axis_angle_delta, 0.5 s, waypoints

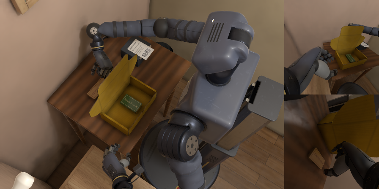R 523 7 81, 9 64 -77, -99 14 0, 47, tips 15 4 124, 15 89 126, 6 44 74, -10 40 66, -21 39 60. L 238 291 211, 0 -67 -74, -99 10 -9, 33, tips 15 -23 124, 21 -71 125, 4 -71 125, -12 -72 122, -27 -74 109. Base. Camera 89 489 1264, 17 -38 -91, -89 -46 3

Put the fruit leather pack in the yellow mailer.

right position: 0.2 1.2 -4.4; gripper: 4.6; thumb: 0.0 0.2 0.0; index: 0.0 -0.1 0.0; little: 0.0 0.0 0.0
left gripper: 3.3; thumb: 0.0 0.0 0.0; index: 0.0 0.0 0.0; middle: 0.0 0.0 0.0; ring: 0.0 0.0 0.0; little: 0.0 0.0 0.0
base: 0.0 0.0 0.0
